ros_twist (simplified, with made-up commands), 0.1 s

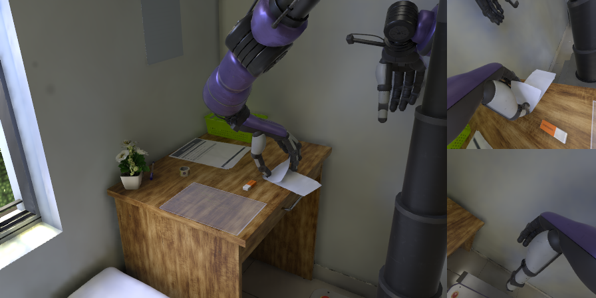R 205 -329 1017, 0 0 -100, 3 -100 0, 118, tips 16 -21 214, 37 123 219, 7 123 219, -22 124 213, -48 128 191. L 529 -138 777, -10 -7 -99, 65 75 -11, 84, tips 28 -58 215, 37 -160 220, 7 -177 219, -22 -176 213, -48 -173 184. Camera -24 1036 1445, 50 -76 -41, -84 -54 -2

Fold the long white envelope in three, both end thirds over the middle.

right_twist: {linear: {x: 0.000, y: 0.000, z: 0.000}, angular: {x: 0.00, y: 0.00, z: 0.00}}
right_gripper: {position: 0.118}
right_thumb: {thumb_x: 0.000, thumb_y: 0.000, thumb_z: 0.000}
right_index: {index_x: 0.000, index_y: 0.000, index_z: 0.000}
right_middle: {middle_x: 0.000, middle_y: 0.000, middle_z: 0.000}
right_ring: {ring_x: 0.000, ring_y: 0.000, ring_z: 0.000}
right_little: {little_x: 0.000, little_y: 0.000, little_z: 0.000}
left_twist: {linear: {x: 0.000, y: 0.000, z: 0.000}, angular: {x: 0.00, y: 0.00, z: 0.00}}
left_gripper: {position: 0.095}
left_thumb: {thumb_x: 0.000, thumb_y: 0.017, thumb_z: 0.001}
left_index: {index_x: 0.000, index_y: -0.011, index_z: 0.011}
left_middle: {middle_x: 0.000, middle_y: 0.000, middle_z: 0.000}
left_ring: {ring_x: 0.000, ring_y: 0.000, ring_z: 0.000}
left_little: {little_x: 0.000, little_y: 0.000, little_z: 0.000}
